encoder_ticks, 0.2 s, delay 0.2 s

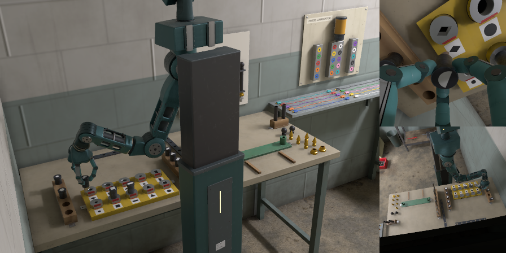R joints -74 16 103 -30 -92 -137, 244 388 113, -1 0 -100, -92 -39 1, 23, tips 0 -18 152, 19 11 152, -16 9 151. Torso joints 731. Base. Camera -1204 762 990, 77 -48 -42, -54 -84 -3
1202,2232,3220,1709,1004,494,23,0,-18,152,19,11,152,-16,9,151,731,0,0,2048

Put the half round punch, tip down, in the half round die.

1265,2100,3413,1609,843,617,8,0,7,137,-11,-8,131,12,-7,131,731,0,0,2048
